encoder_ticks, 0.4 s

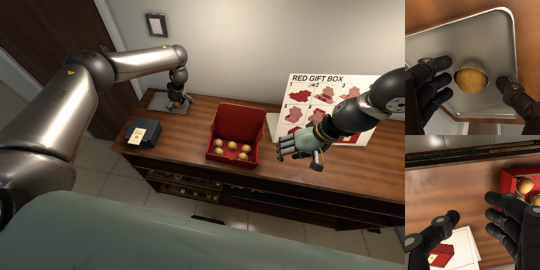R joints 111 61 -107 131 -75 6 72, 426 -236 134, 9 13 -99, 1 99 14, 31, tips 0 -25 145, 23 24 147, 0 24 147, -23 24 147. L joints 89 23 -105 62 -75 -15 108, 699 276 27, 23 28 -93, -92 38 -11, 55, tips 0 39 144, 23 -33 146, 0 -34 146, -23 -32 146. Torso joints 742. Base. Head 11 55. Camera 126 13 607, 56 11 -82, 19 -98 0
3307,2738,825,3543,1197,2112,2862,31,0,-25,145,23,24,147,0,24,147,-23,24,147,3057,2315,849,2748,1194,1881,3276,55,0,39,144,23,-33,146,0,-34,146,-23,-32,146,742,0,0,2048,2173,2673

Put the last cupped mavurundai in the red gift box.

3307,2738,825,3543,1196,2112,2862,31,0,-25,145,23,24,146,0,24,147,-23,24,147,3058,2304,852,2717,1185,1909,3248,51,0,36,144,23,-34,146,0,-33,147,-23,-33,147,742,0,0,2048,2171,2672
